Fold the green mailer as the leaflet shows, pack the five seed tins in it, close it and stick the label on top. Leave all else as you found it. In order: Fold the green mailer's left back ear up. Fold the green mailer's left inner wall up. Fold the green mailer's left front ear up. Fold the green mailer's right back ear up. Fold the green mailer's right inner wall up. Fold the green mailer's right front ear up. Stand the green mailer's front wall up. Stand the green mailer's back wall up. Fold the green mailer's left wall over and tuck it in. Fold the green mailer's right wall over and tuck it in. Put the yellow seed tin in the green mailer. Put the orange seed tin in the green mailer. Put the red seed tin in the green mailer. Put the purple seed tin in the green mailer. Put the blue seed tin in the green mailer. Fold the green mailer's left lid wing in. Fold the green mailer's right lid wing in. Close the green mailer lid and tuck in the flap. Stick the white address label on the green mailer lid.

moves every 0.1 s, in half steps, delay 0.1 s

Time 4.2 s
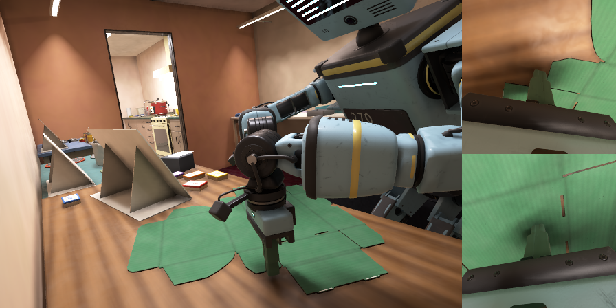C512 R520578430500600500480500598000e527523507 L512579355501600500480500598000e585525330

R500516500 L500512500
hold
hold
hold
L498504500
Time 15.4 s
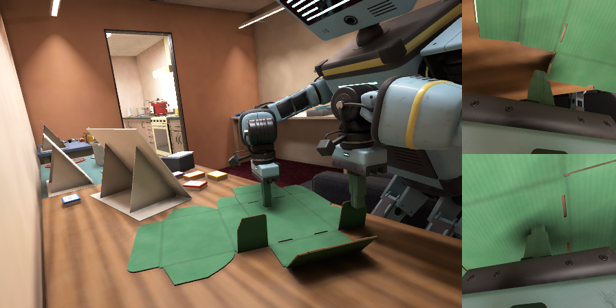C512 R519578430500600500480500598000e527523507 L563564387500600500480500598000e597524322

L484526567e435508540
L487538555500500502500e452514535
L489546543e470526532
L492546530
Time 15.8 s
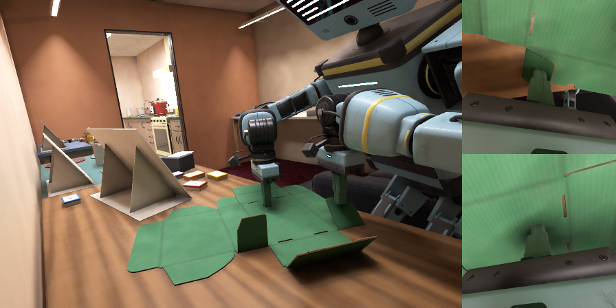C512 R519578430500600500480500598000e527523507 L560570401500600500480500598000e586528330

L495542518
L498534508
L500524502
L498518500
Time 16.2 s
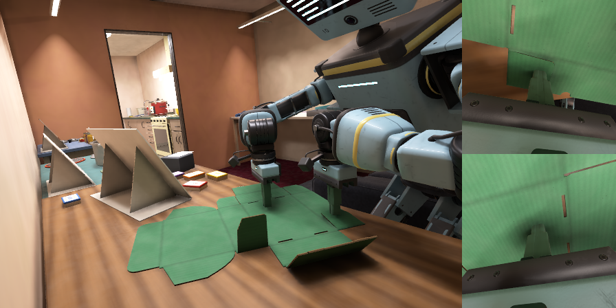C512 R519578430500600500480500598000e527523507 L559577404499600500480500598000e586531332

L498514498
L500494492
L503470484
L503450478
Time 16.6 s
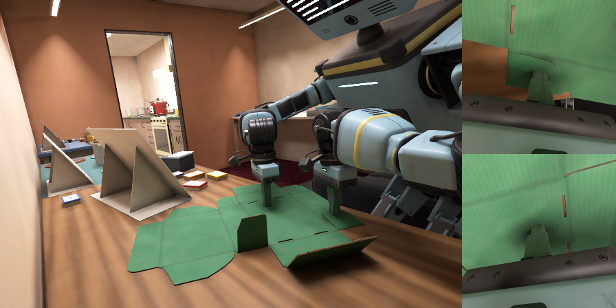C512 R519578430500600500480500598000e527523507 L559577404500600500480500598000e586531332

L503448478
L501468486
hold
hold
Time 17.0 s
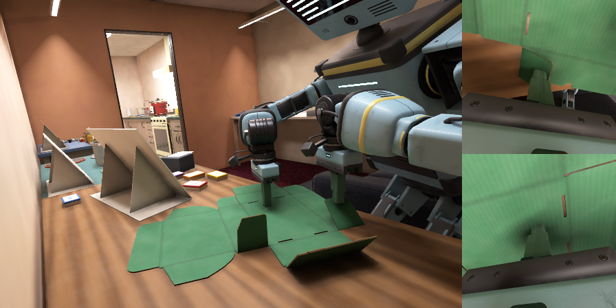C512 R519578430500600500480500598000e527523507 L560567400499600500480500598000e587526329

hold
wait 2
L498502500
hold
hold
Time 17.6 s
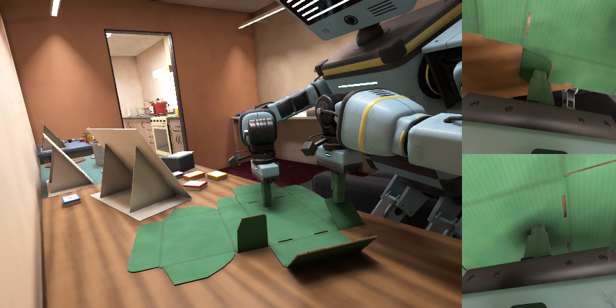C512 R519578430500600500480500598000e527523507 L560567400500600500480500598000e587526329

R498480508 L478480497
R487448519 L456462493e476462502
R459446540 L440456494e470446502
R438472558 L436466494e471460508
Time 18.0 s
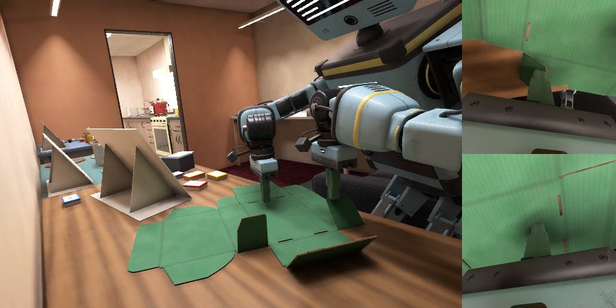C512 R518573432500600500480500598000e526521509 L555563399500600500479500598000e585522329

R428492570 L432496492
R426498569 L430526492
R426500569 L434542492
R428502570e500486540 L438548492500500500500
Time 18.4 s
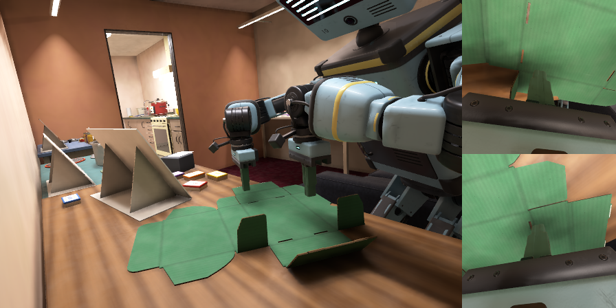C512 R504569446500600499480501598000e525518521 L541562398500600500480500598000e579518332

R432518564 L448556495
R443536553 L462558496
R468550530502500500500 L480554499
R489548509 L494542500
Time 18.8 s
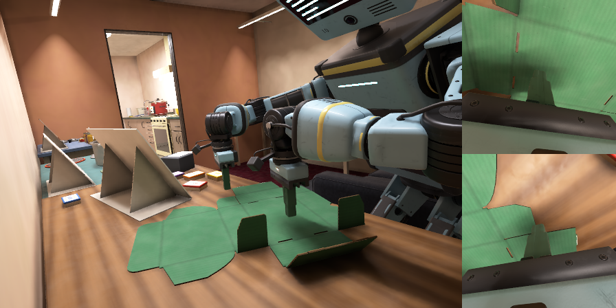C512 R489573460501600499480501598000e526517528 L529573396500600500480500598000e577523336

R502532500 L502534500
R502512498 L502528500
R502508492 L500518500
R505506484
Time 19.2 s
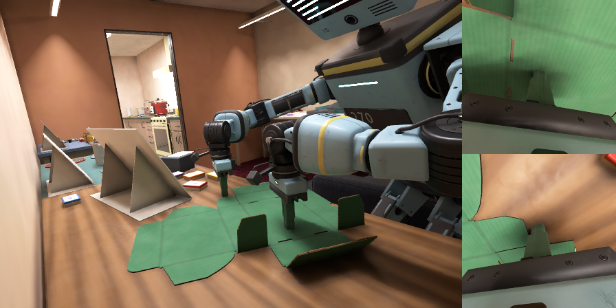C512 R488579461500600500480500598000e526520528 L529579396499600500480500598000e578526337

R505506478
R505506478
hold
R503506490
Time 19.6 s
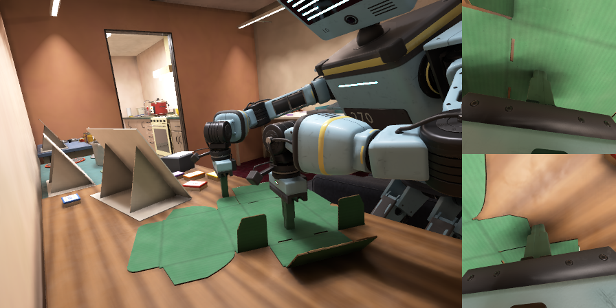C512 R488579459500600501480499598000e526520526 L529579396500600500480500598000e578526337

hold
hold
R501500490
R499494490498498500500
R497486492498498500500
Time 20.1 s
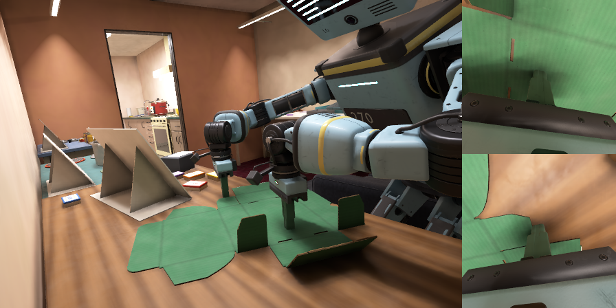C512 R488579458500600501480499598000e526520525 L529579396500600500480500598000e578526337

R499480492
R499476490
R501472486
R501468480
